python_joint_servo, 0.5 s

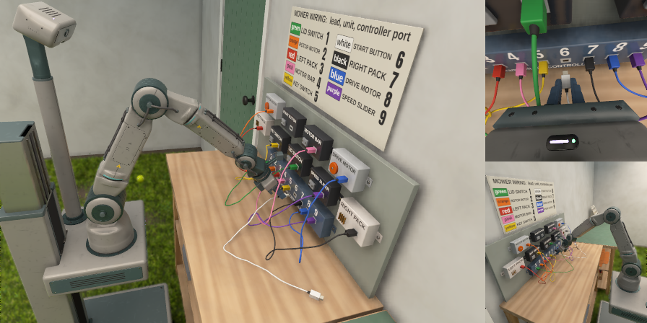R joints 5 19 0 111 23 9 -27, 660 -42 907, 66 0 -75, 1 -100 1, 17. Torso joints 375. Base. Camera 196 -908 1562, 29 83 -48, 95 -29 7
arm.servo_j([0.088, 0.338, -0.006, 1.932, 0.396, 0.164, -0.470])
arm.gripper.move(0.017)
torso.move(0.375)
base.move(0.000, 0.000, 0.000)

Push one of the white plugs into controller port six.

arm.servo_j([0.086, 0.354, -0.011, 1.912, 0.399, 0.164, -0.472])
arm.gripper.move(0.000)
